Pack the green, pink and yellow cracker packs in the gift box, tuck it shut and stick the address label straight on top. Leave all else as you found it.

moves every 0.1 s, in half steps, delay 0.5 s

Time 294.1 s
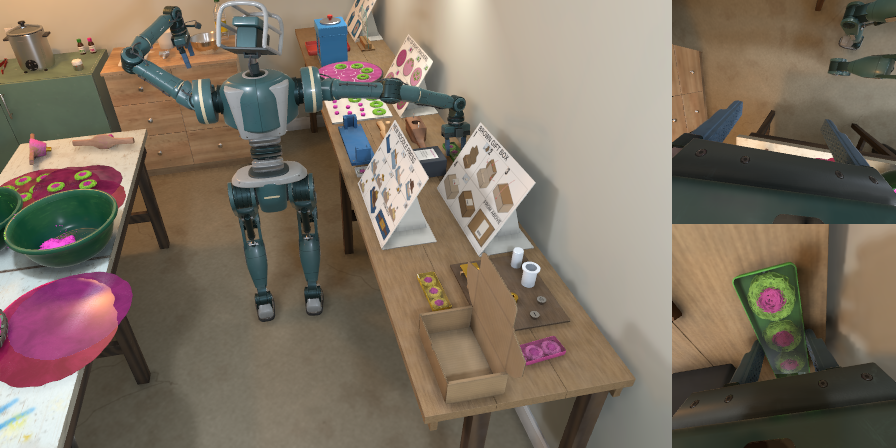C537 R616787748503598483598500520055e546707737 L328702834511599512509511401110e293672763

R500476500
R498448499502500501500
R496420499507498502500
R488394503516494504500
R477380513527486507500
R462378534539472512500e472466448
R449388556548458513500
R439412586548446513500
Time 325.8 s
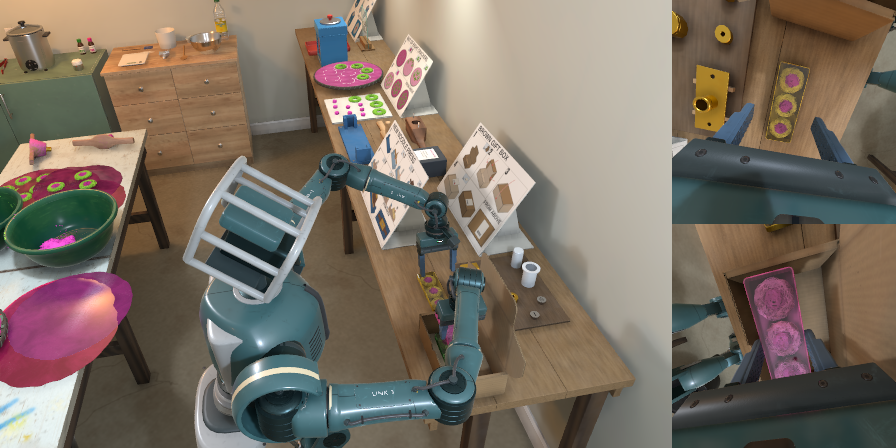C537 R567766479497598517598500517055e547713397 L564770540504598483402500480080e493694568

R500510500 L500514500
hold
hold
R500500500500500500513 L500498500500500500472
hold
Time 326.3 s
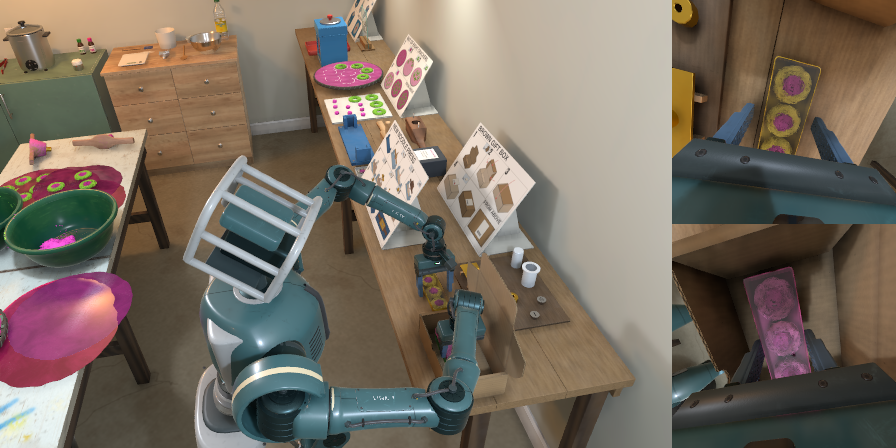C537 R568781479497598517598500518055e546720398 L564786539504598483402500480080e495702568

hold
hold
R500500500
hold
hold
hold
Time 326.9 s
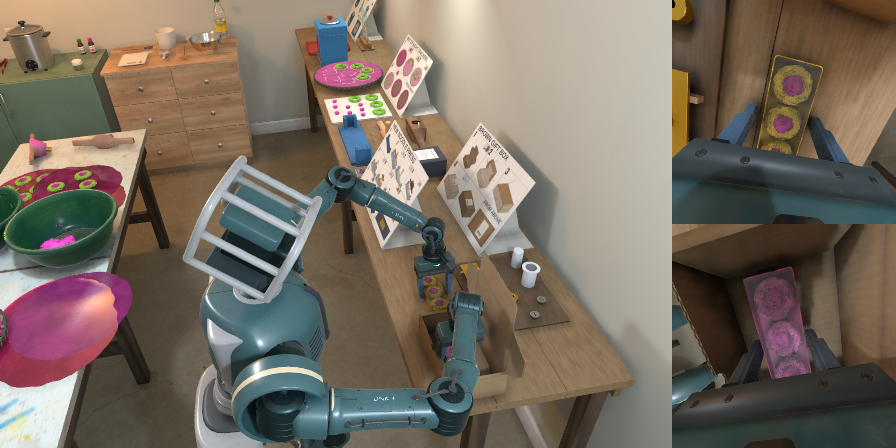C537 R568781479497598517598500517067e546721398 L563787539504598483402500480065e496703567

R500488500 L500492500
R499470498 L500478500
R497440497 L499452498498498501500
R495416491498500499500 L498428492494498500500
R495404468496498493500 L492410473487500499500
R496402441492494488500 L486404452483500499500e476466509
R499410409491490484500 L482412424e487462499
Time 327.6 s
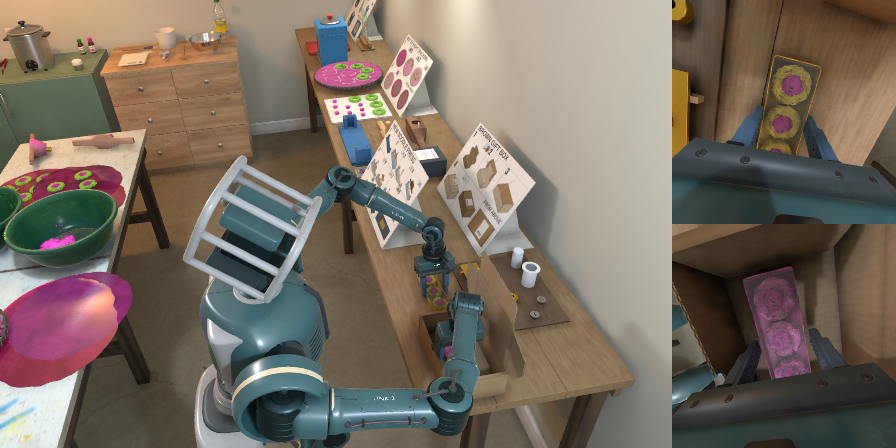C537 R568780479497598517598500517068e547720397 L563786539504598483402500480055e495702568

R501418387491490484500 L485426402499500498500e506460486
R504422376492490488500 L491448388512502499500e537452460
R504422376495492491500e469458392 L496466383523502500500e559444437
R505420378500494494500 L503486379525502501500e574450416
R505420380505496496500 L511498378520504503500e577466407
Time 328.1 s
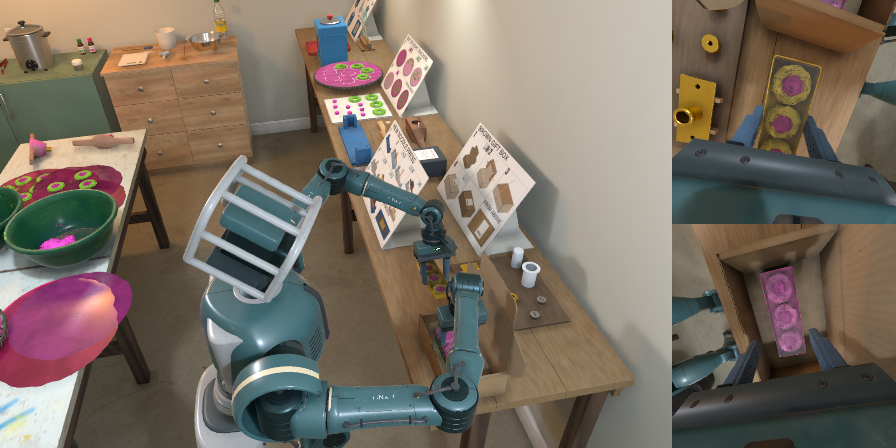C537 R567758470503599514598494520068e547706387 L562766532505596474402499478055e490694570

R504418382510498499500 L520510380507504502500
R502416385513500502500 L524516387494504502500
R500414385520502503500 L519518413488504501500
R497414388524504504500 L515514442486502502500
R493414394528506502500 L509506473490500501500
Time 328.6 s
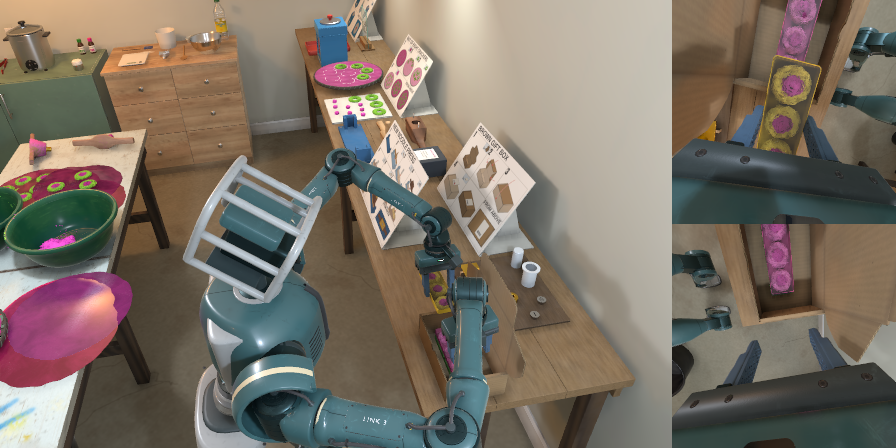C537 R568737439513598512595484527068e539697358 L561756502505599489402503480055e505682553

R490420405530506502500 L504502491
R490438428525504501500
R493458452519502501500
R498480478509502502500
R500494494
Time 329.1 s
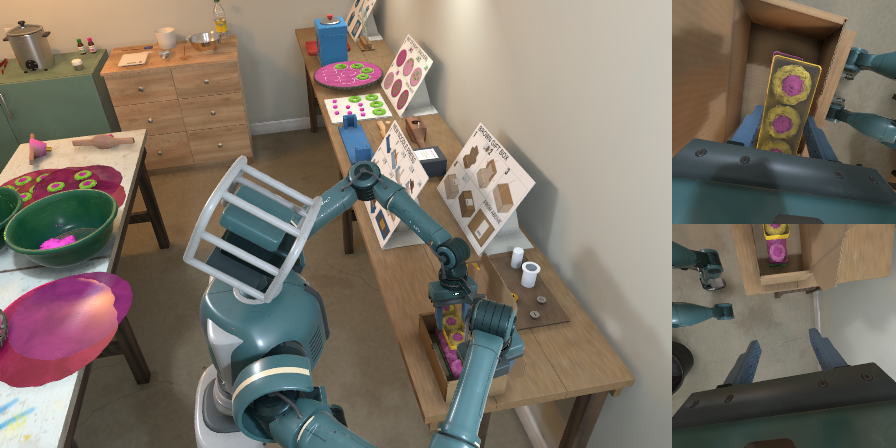C537 R568714409512595528595481523068e522697336 L566759479502599484401500483055e515686541

R501500502500500500500
hold
L502502499
L503510495
L505522490
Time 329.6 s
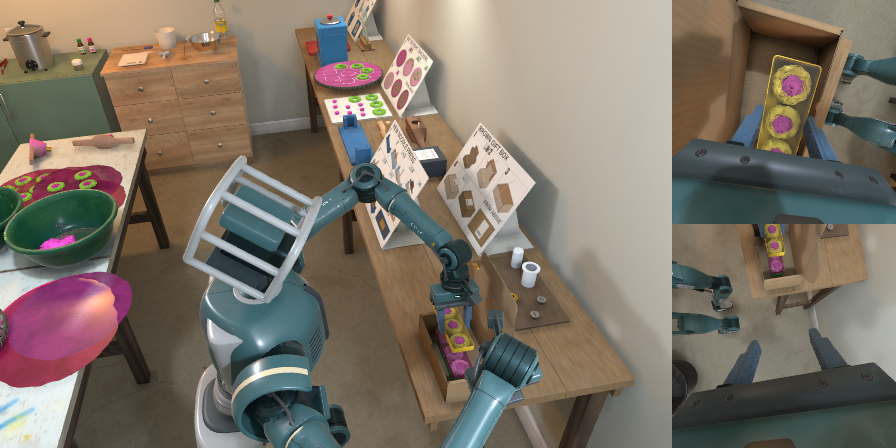C537 R567702395512589544596479517068e515698330 L566759479503598483401500483055e515686541

L507546490500498500500
L509566493
L508572498e515530487
L506562500
L502542499
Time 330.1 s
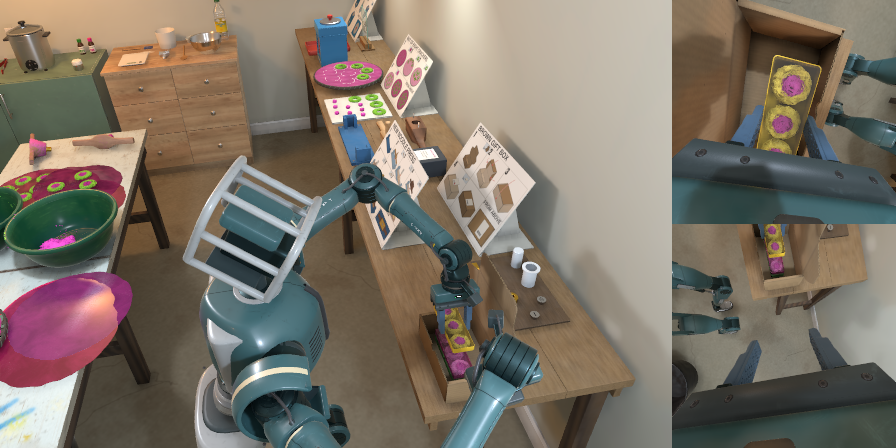C537 R567702395512589544596479517068e515698330 L566760478503598483401500483055e516687540

L500524500499500498513
L500508500
hold
hold
hold
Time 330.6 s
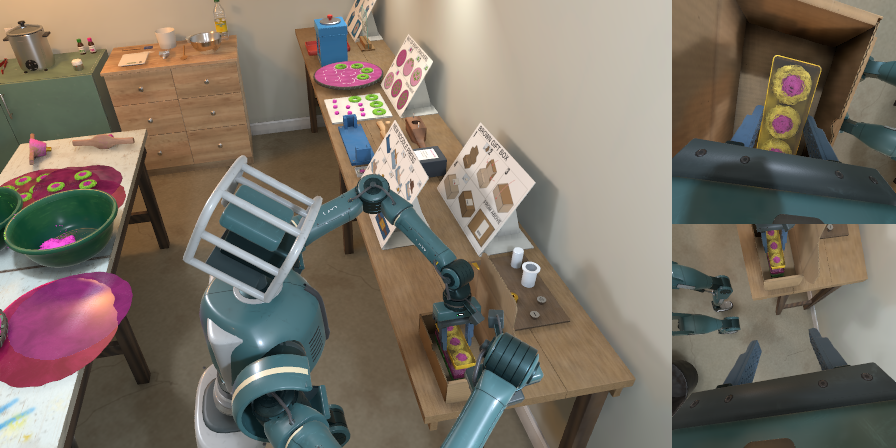C537 R567702395512589544596479517068e515698330 L568776477503598483402499482055e519694537

hold
R510508512499500502496 L500490500
R521518529497500505480 L498474501
R538534554495498510500e545488539 L497448505
R551546571493496512475 L493428512495498497490
R562554584491498513500 L488414531488494493500
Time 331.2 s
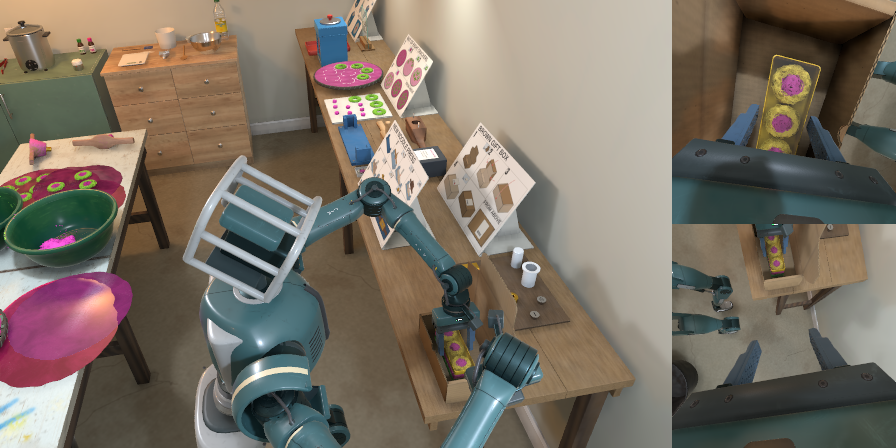C537 R567702395512589544596479517068e515698330 L568778477504598483402500482068e519695538

R563558590489498513500 L484410552480492489479
R562558593487500512500 L483408571474494491500
R562558593486500510500 L484408584474498495483e417494588
R560558587487502506500 L492408590480504502500
R556554580488504503500 L500406587486510508500
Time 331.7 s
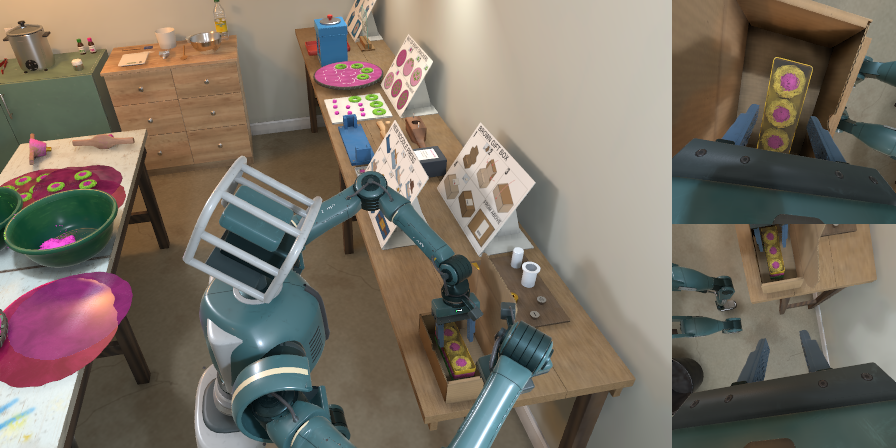C537 R576710407505592540597487519035e527696341 L567766479505598480402501481060e514688544

R544544560490504503500 L518410586496514514500
R529530542494502502500 L538422583504514513500
R516514518 L560452570515508508500
L573482558521500502500
L568506541520496498500
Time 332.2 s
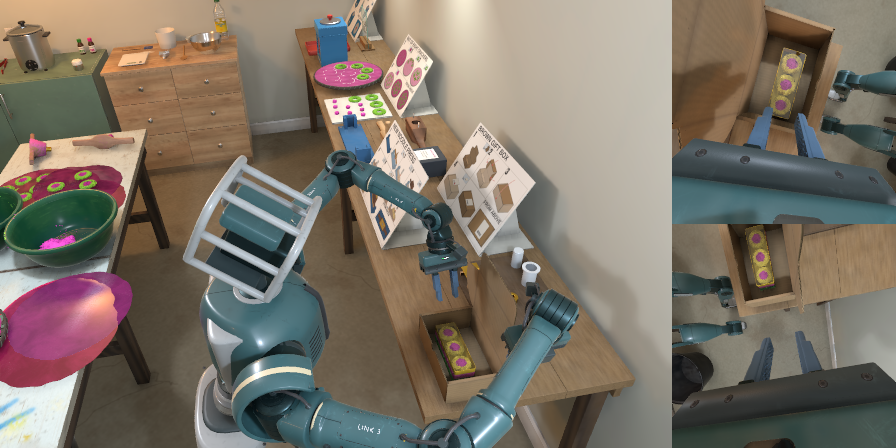C537 R591725431496596529598498520032e542696368 L564742499510592462402502478032e496686563

L553516524517494495500
L530514510
L511506503
hold
hold
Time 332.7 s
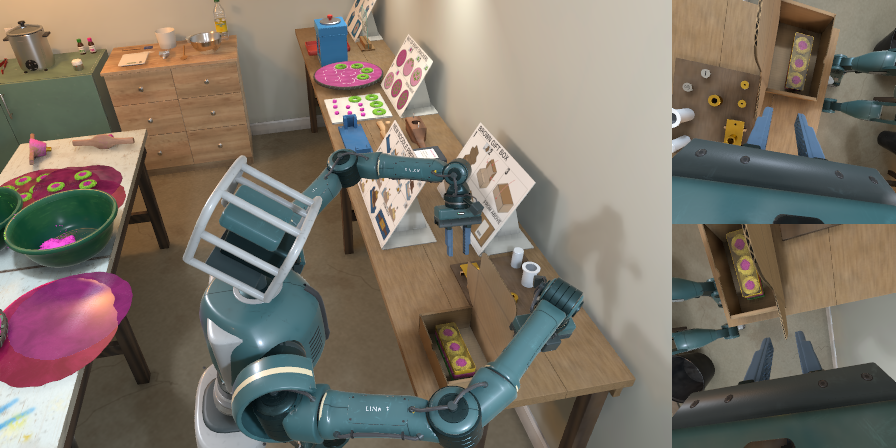C537 R597730438495597526598500518032e545697376 L576728518502595469401497484032e504684554

R501506502 L502508499e498496499
R499514502500502500500 L504514499
R499524504 L504522499499500498500
R500530506500504500500 L504530499
R500534508 L503536497
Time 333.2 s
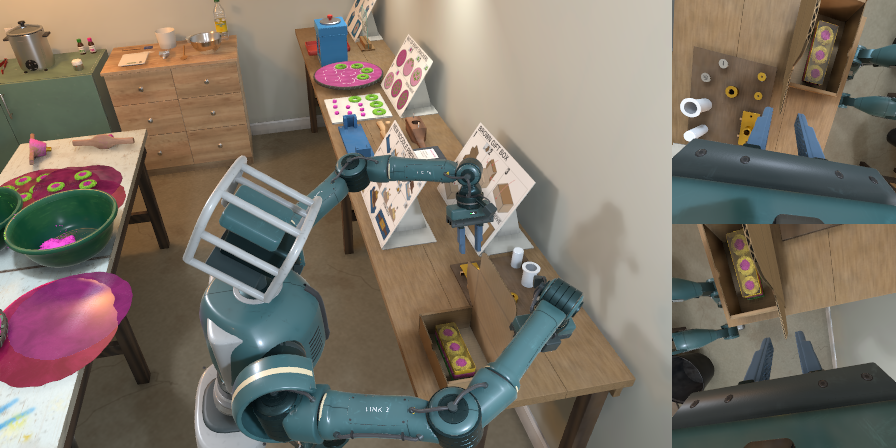C537 R597730438495597526598500518032e545697376 L581730520504597474402499482032e507684552

R498534509 L504536493
R498528507 L502530491
R499520504 L500520494
L501510498
R501504502
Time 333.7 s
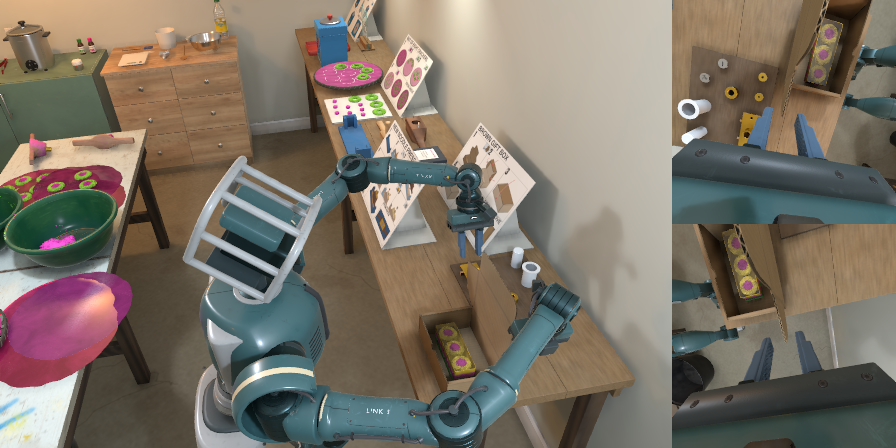C537 R596735439496597526599500516032e545700375 L582735520505596474402500482032e507686552

hold
R500500500500500500468 L499500498500500500468
hold
hold
hold
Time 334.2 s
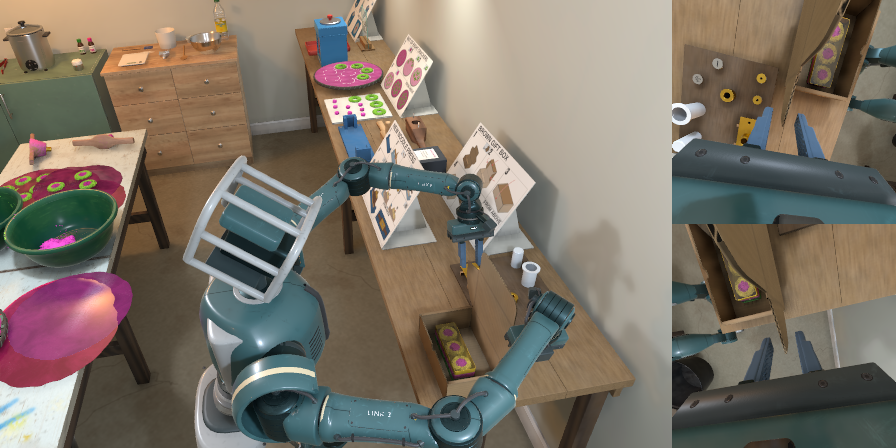C537 R596741441496597526599500516032e545702375 L583741518505597474402500482032e508688553

hold
hold
hold
hold
hold
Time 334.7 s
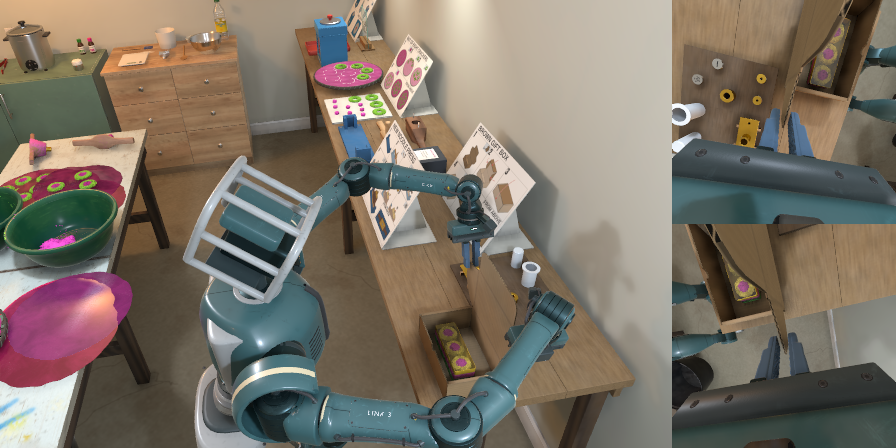C537 R596741441496596526599500516005e545702375 L583741518505597474402500482005e508688553

hold
R494500500500510500500 L496500499500488500500
R488500501499526498500 L489500497500474500500
R480500502498546499500 L481500493500454500500
R474502505498562501500 L478500488500438500500
R469502509498572501500 L474500482500426500500e466468518
R468502511498578501500 L475500478500422500500e471460506
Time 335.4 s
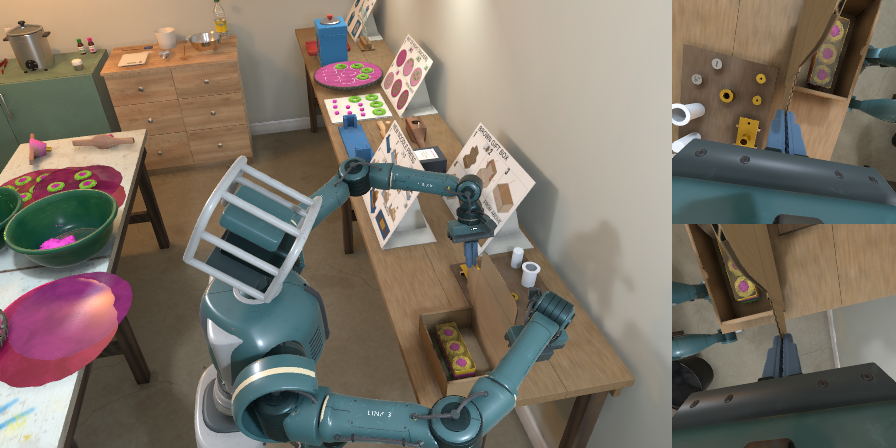C537 R596741441496596526599500514002e545702374 L582741518505597474402500479002e507687553

R470502517498580501500e494478493 L478500475498420501500e478456496
R473502520498580501500 L482500472498420501500e488460487
R476502524498580501500 L485500469498420501500e497460476
R478500525498580501500 L489500468498420501500
R483500528499580502500 L493500469499420502500e516472462
